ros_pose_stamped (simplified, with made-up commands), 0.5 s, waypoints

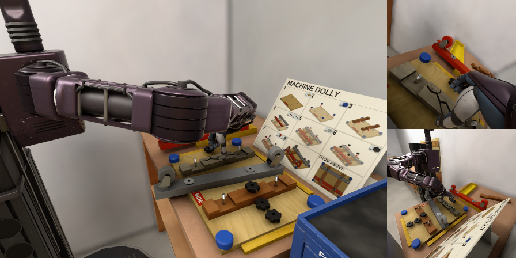R 481 -195 66, -5 1 -100, 11 99 0, 63, tips 12 2 104, 17 77 105, 3 77 105, -11 77 102, -22 76 91. Base. Camera 120 -725 435, 42 81 -41, 87 -49 -7
pose: {position: {x: 0.4813, y: -0.1954, z: 0.0656}, orientation: {x: -0.057, y: -0.998, z: -0.003, w: 0.025}}
gripper: {position: 0.0628}
thumb: {thumb_x: 0.0125, thumb_y: 0.0017, thumb_z: 0.1043}
index: {index_x: 0.0172, index_y: 0.0773, index_z: 0.1054}
middle: {middle_x: 0.0030, middle_y: 0.0769, middle_z: 0.1049}
ring: {ring_x: -0.0107, ring_y: 0.0774, ring_z: 0.1022}
little: {little_x: -0.0222, little_y: 0.0756, little_z: 0.0914}
base: {forward: 0.0000, left: 0.0000, turn_left: 0.000}

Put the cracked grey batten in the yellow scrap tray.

pose: {position: {x: 0.4813, y: -0.1954, z: 0.0376}, orientation: {x: -0.057, y: -0.998, z: -0.003, w: 0.026}}
gripper: {position: 0.0633}
thumb: {thumb_x: 0.0126, thumb_y: 0.0013, thumb_z: 0.1045}
index: {index_x: 0.0172, index_y: 0.0776, index_z: 0.1055}
middle: {middle_x: 0.0031, middle_y: 0.0775, middle_z: 0.1048}
ring: {ring_x: -0.0106, ring_y: 0.0783, ring_z: 0.1022}
little: {little_x: -0.0232, little_y: 0.0777, little_z: 0.0907}
base: {forward: -0.0003, left: -0.0001, turn_left: 0.000}
